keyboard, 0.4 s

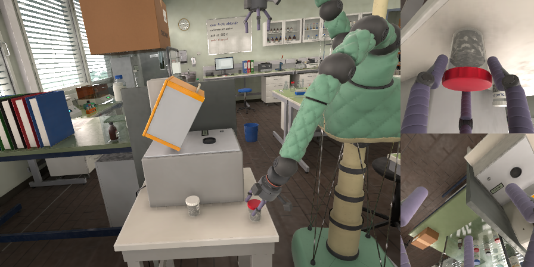R 278 -89 1182, 0 100 0, -18 0 -98, 102. L 168 589 801, -38 87 33, -24 25 -94, 59. Camera 646, -3 31 95, 100 9 0

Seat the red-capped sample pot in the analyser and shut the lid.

L> d1 r28 w1 x6
